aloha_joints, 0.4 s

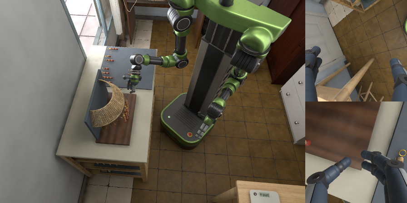R joints 28 -13 129 45 -90 95, 441 -307 97, 37 -9 -92, -48 -87 -11, 18, tips 0 -18 145, 12 17 147, -12 17 147. L joints 8 -34 134 0 -108 -1, 299 252 22, 52 7 -85, -84 -11 -53, 126, tips 0 75 145, 12 -74 147, -12 -74 146. Torso joints 595. Base. Camera 917 385 1340, -36 -35 -86, -70 71 0
[0.144, -0.600, 2.347, -0.002, -1.887, -0.009, 1.00, 0.000, 0.075, 0.145, 0.012, -0.074, 0.147, -0.012, -0.074, 0.146, 0.482, -0.235, 2.246, 0.789, -1.572, 1.658, 0.14, 0.000, -0.018, 0.145, 0.012, 0.017, 0.147, -0.012, 0.017, 0.147, 0.595, 0.000, 0.000, 0.000]

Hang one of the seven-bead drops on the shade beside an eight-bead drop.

[0.143, -0.599, 2.347, -0.002, -1.887, -0.008, 1.00, 0.000, 0.075, 0.145, 0.012, -0.074, 0.147, -0.012, -0.074, 0.146, 0.693, 0.016, 1.984, 0.771, -1.743, 1.755, 0.15, 0.000, -0.018, 0.145, 0.012, 0.017, 0.147, -0.012, 0.016, 0.146, 0.595, 0.000, 0.000, 0.000]
